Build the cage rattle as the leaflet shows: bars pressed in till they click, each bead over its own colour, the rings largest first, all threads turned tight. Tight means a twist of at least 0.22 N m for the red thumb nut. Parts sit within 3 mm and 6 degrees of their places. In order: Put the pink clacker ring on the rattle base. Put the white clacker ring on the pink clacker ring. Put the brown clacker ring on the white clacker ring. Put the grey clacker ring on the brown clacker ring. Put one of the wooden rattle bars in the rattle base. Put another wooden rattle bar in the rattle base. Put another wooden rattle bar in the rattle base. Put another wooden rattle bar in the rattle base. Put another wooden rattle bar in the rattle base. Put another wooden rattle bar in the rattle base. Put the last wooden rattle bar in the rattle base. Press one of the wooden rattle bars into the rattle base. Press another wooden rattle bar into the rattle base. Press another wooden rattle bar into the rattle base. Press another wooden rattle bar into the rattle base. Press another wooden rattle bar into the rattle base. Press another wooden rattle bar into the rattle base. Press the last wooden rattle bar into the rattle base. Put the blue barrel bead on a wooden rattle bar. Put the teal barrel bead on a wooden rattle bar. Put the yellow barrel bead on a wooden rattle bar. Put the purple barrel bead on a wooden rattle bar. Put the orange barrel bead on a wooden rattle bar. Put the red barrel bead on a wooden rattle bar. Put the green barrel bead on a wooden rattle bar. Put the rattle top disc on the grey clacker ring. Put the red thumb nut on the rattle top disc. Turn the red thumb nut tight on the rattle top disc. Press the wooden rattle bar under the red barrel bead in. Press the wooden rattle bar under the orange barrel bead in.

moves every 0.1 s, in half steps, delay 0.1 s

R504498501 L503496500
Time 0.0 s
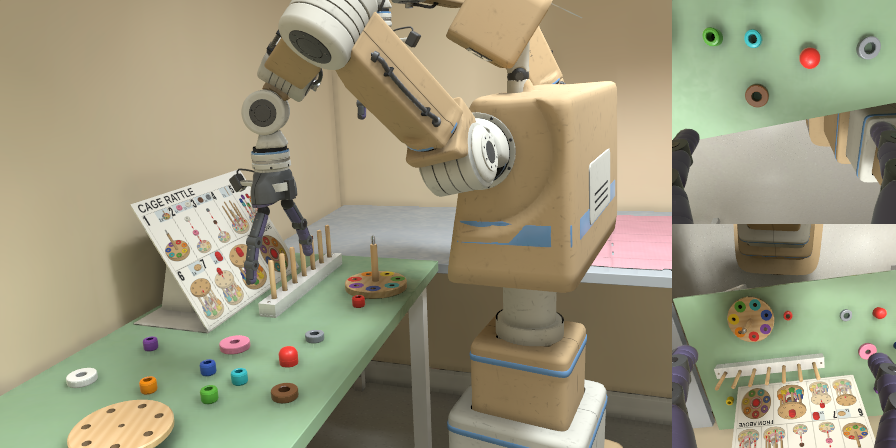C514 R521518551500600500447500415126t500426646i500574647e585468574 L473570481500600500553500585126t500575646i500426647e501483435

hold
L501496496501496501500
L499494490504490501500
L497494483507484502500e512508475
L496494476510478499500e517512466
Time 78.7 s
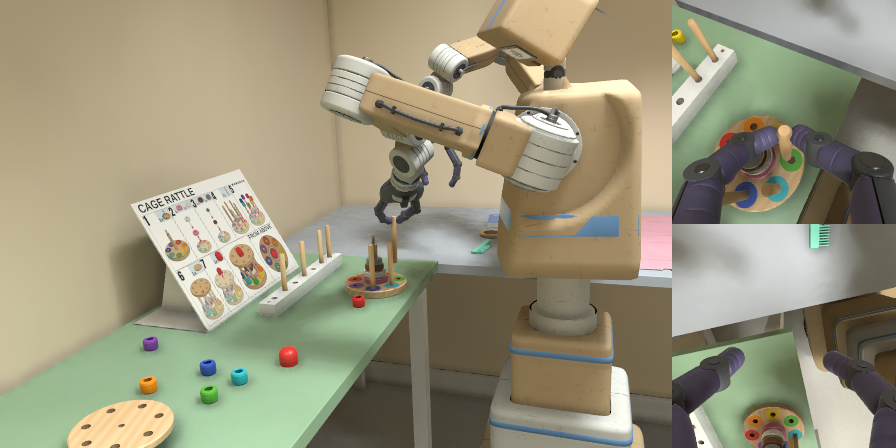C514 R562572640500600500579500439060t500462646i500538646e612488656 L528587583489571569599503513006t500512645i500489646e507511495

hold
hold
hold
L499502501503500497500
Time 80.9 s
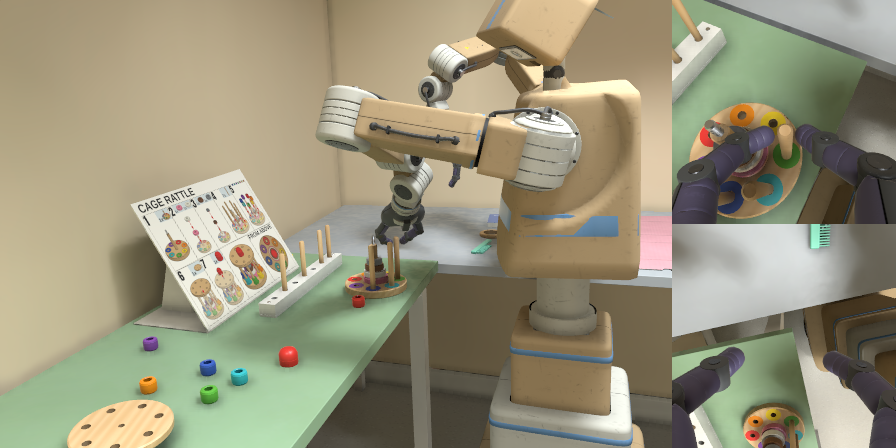C514 R562572640500600500579500439060t500462646i500538646e612488656 L528594584491571570599500513019t500519646i500483647e505518495

L500490497
L497462497
L489432494e509446480
L459426487500496500500
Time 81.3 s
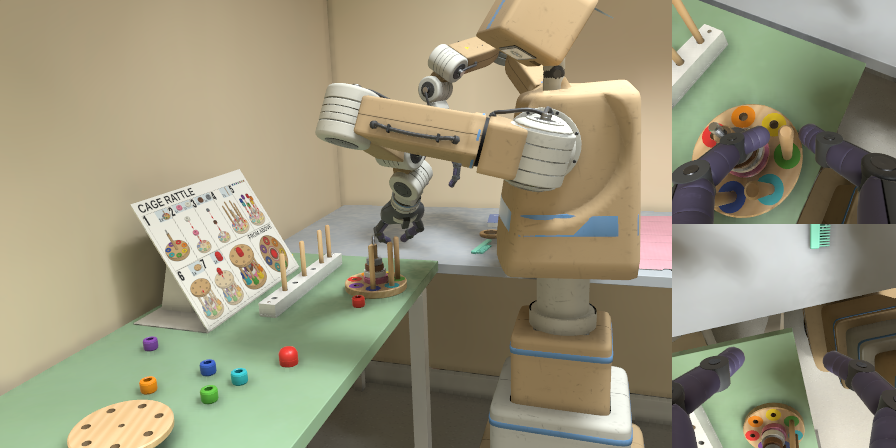C514 R561572640500600500579500439060t500462646i500538646e612488656 L527590584491570570599500513022t500520646i500481647e506512493

L424436479500488500500t500502500i500498500
L400458475500476500500
L393476473500468500500i500498500
L393490473500468500500
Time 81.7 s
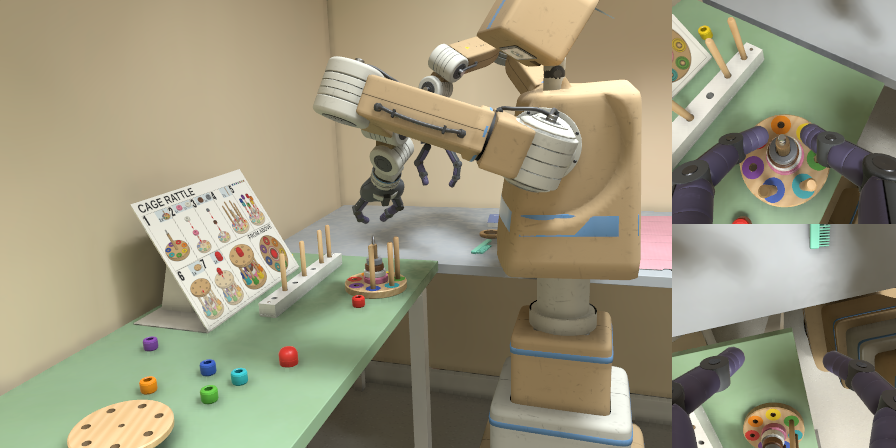C514 R561572640500600500579500439060t500462646i500538646e612488656 L510579580482570569597500525025t500521646i500480647e505506483

L391498472500470500500
L387502470500470500500
L391504472500472500500e494510489
L391510472499468501500
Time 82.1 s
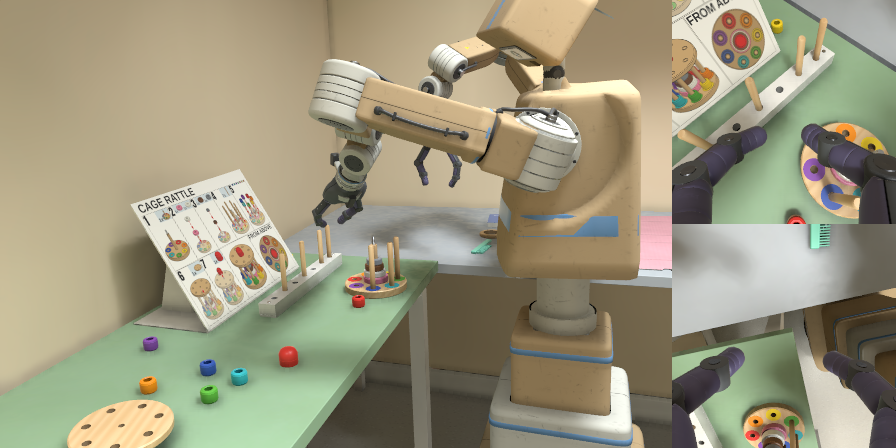C514 R562572640500600500579500439060t500462646i500538646e612488656 L487579574468571563589499545026t500521646i500479647e503509478

L397518475500466503500
L418532479500478503500
L442542484501490501500
L472530488
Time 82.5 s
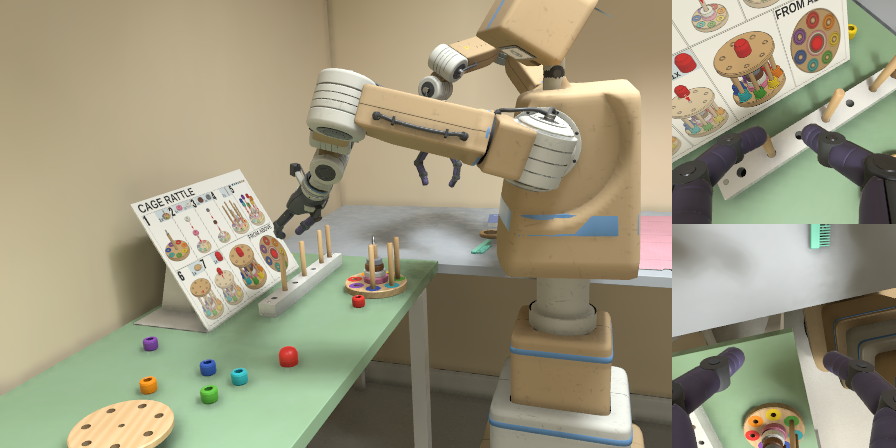C514 R562572640500600500579500439060t500462646i500538646e612488656 L466584570457571556580500561026t500521646i500479647e502514479

hold
hold
hold
L501498499
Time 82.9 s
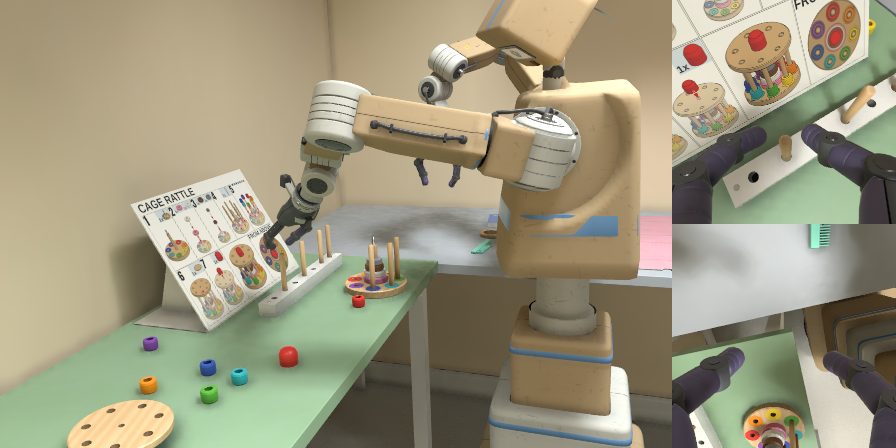C514 R562572640500600500579500439060t500462646i500538646e612488656 L464587569457571556579500561026t500521646i500479647e501515478

hold
L501506499
L501522499
L501534499
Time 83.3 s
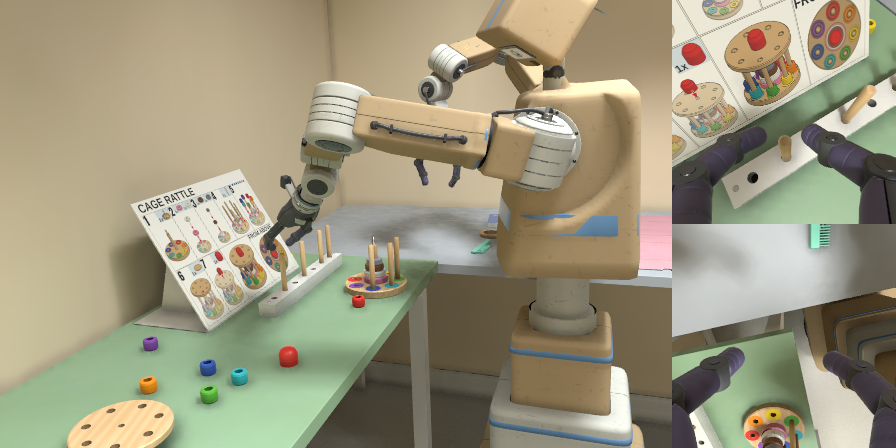C514 R562572640500600500579500439060t500462646i500538646e612488656 L464589569457571556579500561026t500521646i500479647e501517479

L503536497
L503524497
L503510497
hold
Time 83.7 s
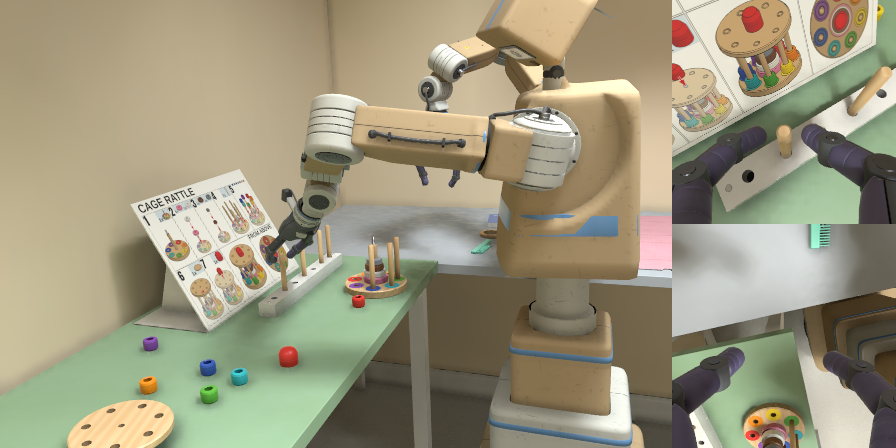C514 R561572640500600500579500439060t500462646i500538646e612488656 L464595569457571556579500561026t500521646i500479647e500520479

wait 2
Lt500496500i500505500
hold
Lt500496500i500505500
Lt500496500i500505500
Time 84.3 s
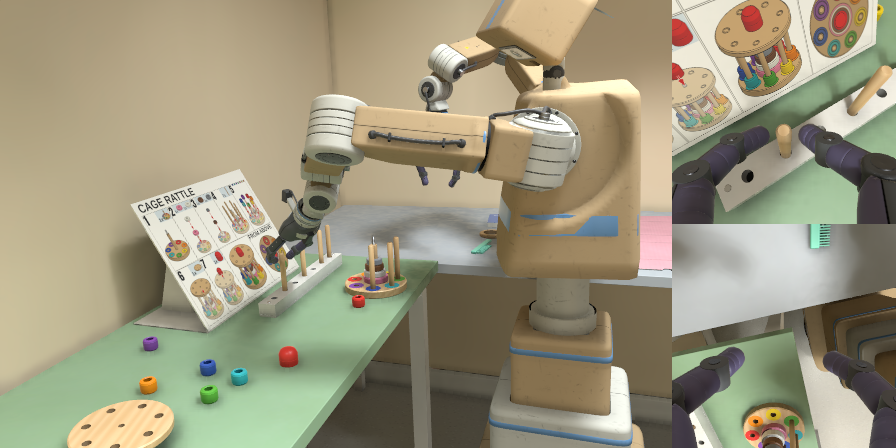C514 R561572640500600500579500439060t500462646i500538646e612488656 L464595569457571556579500561019t500518646i500483647e500520479

Lt500496500i500505500
Lt500496500i500505500
Lt500496500i500505500
Lt500499500i500502499
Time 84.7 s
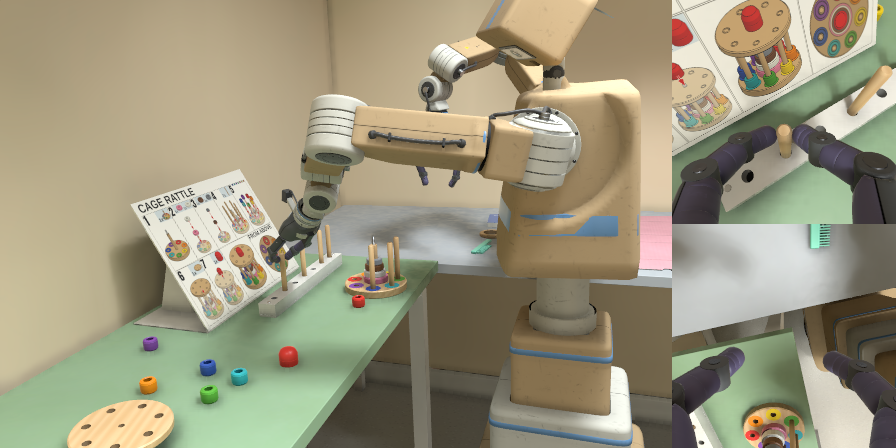C514 R562572640500600500579500439060t500462646i500538646e612488656 L464595569457571556579500561009t500513646i500488647e500520479

Lt500496498i500507496
Lt500492497i500513494
Lt500490495i500516493
hold
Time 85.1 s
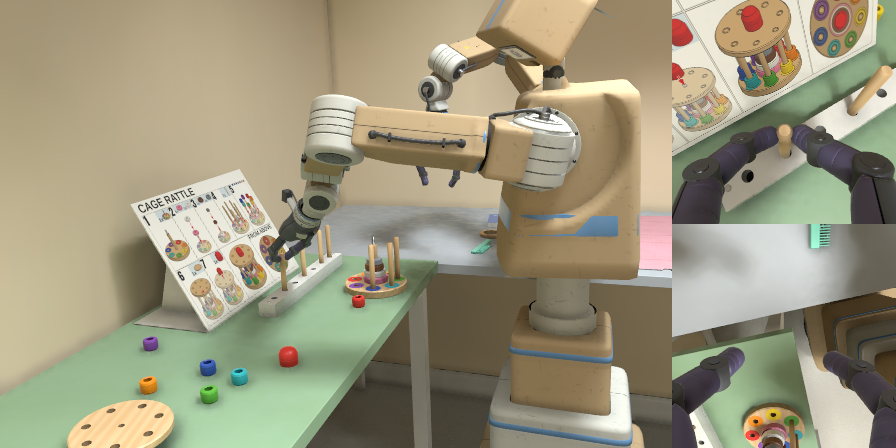C514 R561572640500600500579500439060t500462646i500538646e612488656 L464595569457571556579500561007t500513646i500489646e500520479

L501482499t500490496
L501452499
L507428499
L520424500
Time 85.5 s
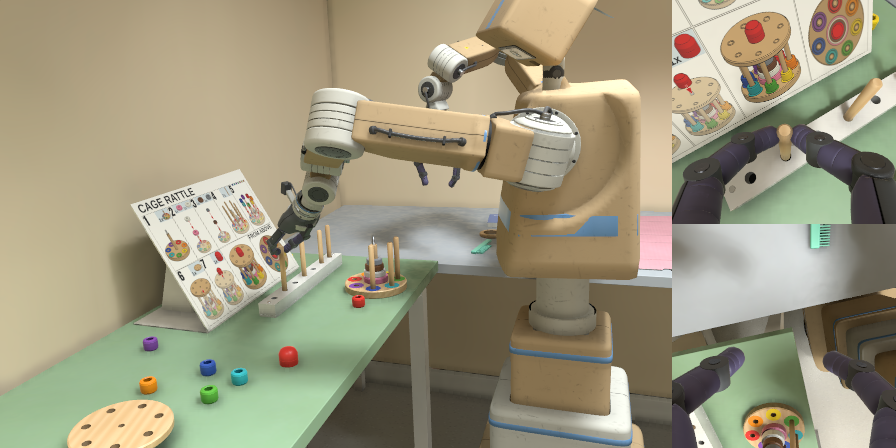C514 R561572640500600500579500439060t500462646i500538646e612488656 L465587569457570556579500561007t500513645i500489646e501515478

L542434503
L572456511497500500500
L593480515e518466536
L609500517
